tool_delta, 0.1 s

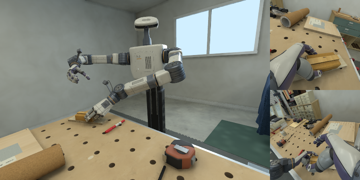R -321 99 785, 71 61 -35, -43 -1 -90, 72, tips 15 3 124, 23 90 126, 7 90 125, -10 40 66, -21 39 60. L -277 304 712, -71 66 26, 34 -2 94, 50, tips 15 -16 124, 23 -81 125, 7 -81 125, -10 -43 56, -22 -42 51. Base. Camera 338, -2 23 97, 100 8 0

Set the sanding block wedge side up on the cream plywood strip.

R500500500500500500499t500500500i500501500m500500500r500500500l500500500 L498500500500500500486t501488498i499506500m500506499r500500500l501501501
